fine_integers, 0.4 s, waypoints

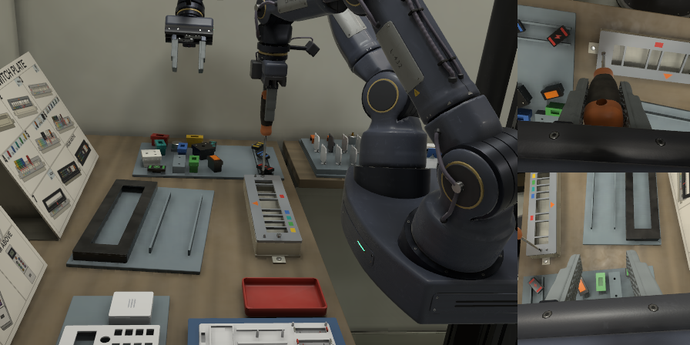R 499 -380 265, 1 67 -75, 100 -1 0, 49. L 319 -274 193, 0 0 -100, -4 100 0, 33. Base. Camera 481 869 529, -12 -91 -38, -99 10 7
49894,-37961,26504,-18065,-17908,-6915,4860,31875,-27446,19311,-662,31402,-68,3296,0,0,0

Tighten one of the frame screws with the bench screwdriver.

49896,-37947,26511,-18062,-17911,-6914,4860,31852,-27413,19960,-5181,30998,-16,0,6,1,0
